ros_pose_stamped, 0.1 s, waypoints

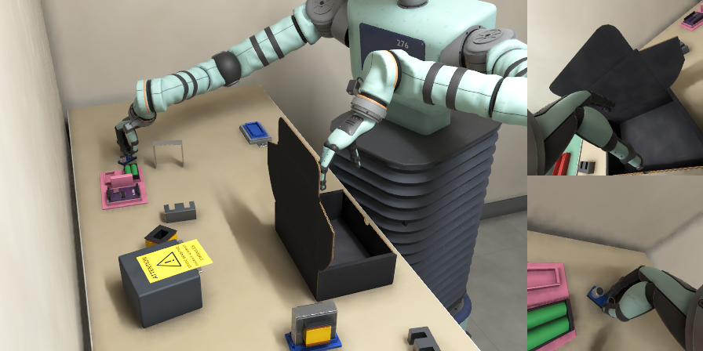R 608 -402 820, 0 0 -100, 16 -99 0, 8, tips 12 28 104, 18 48 106, 3 48 105. L 480 183 975, 0 0 -100, -100 0 0, 81, tips 13 10 103, 18 -89 104, 3 -89 105. Base. Camera 1193 813 1542, -55 -65 -52, -76 65 -1
right_pose: {position: {x: 0.6075, y: -0.4019, z: 0.8205}, orientation: {x: 0.997, y: 0.078, z: 0.000, w: 0.001}}
right_gripper: {position: 0.0081}
right_thumb: {thumb_x: 0.0124, thumb_y: 0.0275, thumb_z: 0.1043}
right_index: {index_x: 0.0181, index_y: 0.0482, index_z: 0.1056}
right_middle: {middle_x: 0.0031, middle_y: 0.0483, middle_z: 0.1053}
left_pose: {position: {x: 0.4802, y: 0.1827, z: 0.9751}, orientation: {x: -0.707, y: 0.707, z: 0.002, w: 0.000}}
left_gripper: {position: 0.0806}
left_thumb: {thumb_x: 0.0127, thumb_y: 0.0103, thumb_z: 0.1033}
left_index: {index_x: 0.0178, index_y: -0.0890, index_z: 0.1043}
left_middle: {middle_x: 0.0034, middle_y: -0.0895, middle_z: 0.1053}
base: {forward: 0.0000, left: 0.0000, turn_left: 0.000}

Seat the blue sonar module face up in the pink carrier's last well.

right_pose: {position: {x: 0.6108, y: -0.3981, z: 0.8405}, orientation: {x: 0.997, y: 0.081, z: -0.003, w: -0.001}}
right_gripper: {position: 0.0000}
right_thumb: {thumb_x: 0.0145, thumb_y: 0.0411, thumb_z: 0.0992}
right_index: {index_x: 0.0171, index_y: 0.0383, index_z: 0.1017}
right_middle: {middle_x: 0.0035, middle_y: 0.0435, middle_z: 0.1033}
left_pose: {position: {x: 0.4797, y: 0.1819, z: 0.9747}, orientation: {x: -0.707, y: 0.707, z: 0.001, w: 0.000}}
base: {forward: -0.0003, left: -0.0001, turn_left: 0.000}
